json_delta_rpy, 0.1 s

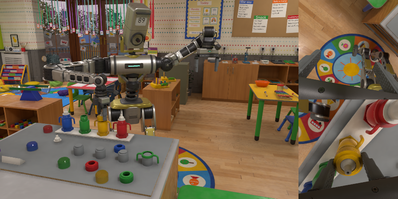R 327 -216 123, -1 0 -100, 91 42 -1, 54. L 337 386 370, 0 0 -100, 0 -100 0, 110. Base. Camera 1593 -222 571, -94 20 -27, 21 98 0

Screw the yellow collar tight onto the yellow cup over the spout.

{"right": {"rotation": {"roll": 0.1, "pitch": -0.1, "yaw": -12.0}, "grip": 0.43}}
